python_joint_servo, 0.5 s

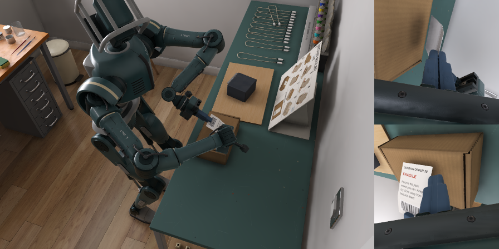R joints 77 34 -82 81 -70 73 -142, 499 -71 132, -17 53 -83, 1 -84 -54, 0. L joints 96 5 -119 127 -152 102 40, 411 0 162, 88 -2 -47, 47 0 88, 0. Torso joints 399. Base. Camera 697 -909 1220, -26 61 -75, 94 34 -5
right.servo_j([1.339, 0.590, -1.429, 1.407, -1.224, 1.283, -2.477])
right.gripper.move(0.000)
left.servo_j([1.683, 0.080, -2.080, 2.216, -2.658, 1.779, 0.694])
left.gripper.move(0.000)
torso.move(0.399)
base.move(0.000, 0.000, 0.000)

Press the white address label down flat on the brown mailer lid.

right.servo_j([1.339, 0.587, -1.429, 1.407, -1.225, 1.281, -2.475])
left.servo_j([1.705, 0.046, -2.163, 2.166, -2.665, 1.709, 0.756])
